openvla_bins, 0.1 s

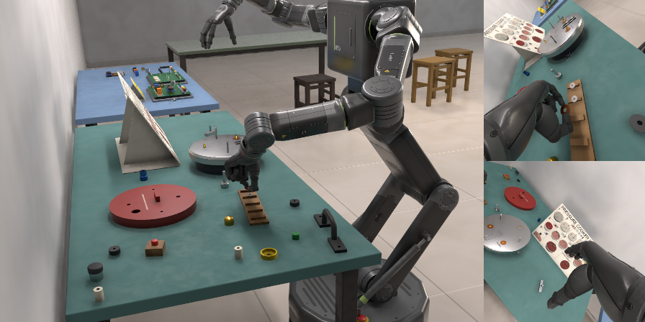R -76 -429 1939, 5 94 34, -81 23 -53, 96, tips 15 -12 123, 21 106 124, 4 106 125, -13 107 122, -28 104 102. L 17 78 1438, 4 94 34, 46 28 -84, 7, tips 18 -30 107, 18 -62 108, 7 -43 65, -9 -41 59, -21 -40 53. Base. Camera 609, -5 -94 -34

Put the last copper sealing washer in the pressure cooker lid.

128 128 128 128 128 128 255 128 128 128 128 128 128 128 128 128 128 128 128 128 128 128 121 115 140 128 128 128 0 128 128 128 128 128 128 128 128 128 128 128 128 128 128 128 128 128 128
